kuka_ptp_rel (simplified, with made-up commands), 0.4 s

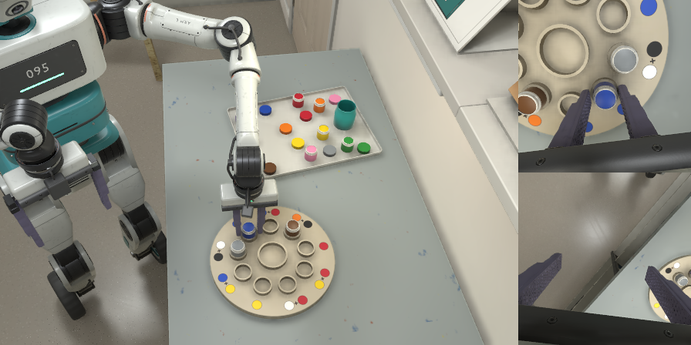R joints 115 25 -95 87 -67 97 -118, 466 -100 313, 0 0 -100, 0 100 0, 128. L joints 94 35 -115 74 -80 69 5, 553 256 48, 0 0 -100, -51 -86 0, 43. Torso joints 378. Camera 1108 -157 1123, -49 39 -78, 62 79 1

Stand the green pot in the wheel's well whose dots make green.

L: PTP_REL {A1 2.79, A2 1.27, A3 0.82, A4 1.77, A5 0.73, A6 2.79, A7 0.69}
